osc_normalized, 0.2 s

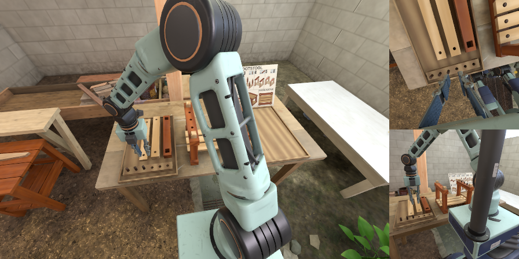R 390 301 888, 0 -1 -100, -1 -100 1, 26. Base. Camera -3 124 1458, 65 -10 -75, -15 -99 0

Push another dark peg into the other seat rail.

[-0.058, 0.121, -0.212, 0.000, 0.000, 0.000, 0.62, 0.000, 0.000, 0.000]
